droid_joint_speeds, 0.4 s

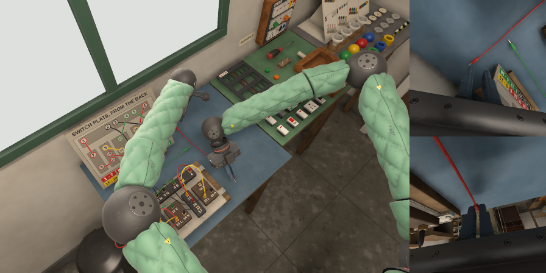R joints 106 35 -122 105 -47 83 59, 635 -127 41, -62 5 -78, -8 -100 0, 7. L joints 107 4 -118 66 -69 74 -88, 931 -121 112, 7 5 -100, -59 81 0, 17. Torso joints 579. Base. Camera 394 246 1028, 38 -35 -86, -66 -75 2

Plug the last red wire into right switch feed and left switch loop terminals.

[0.26, 0.23, -0.06, 0.45, -0.86, -0.34, -0.11, 1.00, 0.05, -0.04, -0.09, 0.16, -0.19, -0.12, 0.10, 0.85, -0.003, 0.000, 0.000, 0.000]
